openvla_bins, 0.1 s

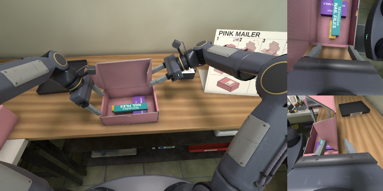R 37 -79 603, -87 38 33, -7 -74 67, 60. L -183 31 582, 45 56 70, 8 75 -66, 89. Base. Camera 540, 0 -66 -75

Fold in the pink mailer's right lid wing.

123 127 128 128 128 128 138 128 128 128 128 128 128 208 128 128 128
